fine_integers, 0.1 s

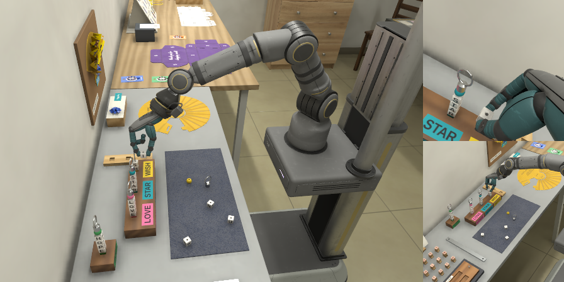R 608 143 123, 2 34 -94, 100 -7 -1, 5, tips 13 25 104, 13 49 106, 6 37 56. Camera 546 812 665, -15 -78 -60, -99 15 5
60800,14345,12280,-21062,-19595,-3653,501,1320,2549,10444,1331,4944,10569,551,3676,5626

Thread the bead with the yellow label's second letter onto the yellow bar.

63230,9800,13224,-20225,-20275,-3627,0,1288,2985,10345,1392,4489,10443,546,3671,5607
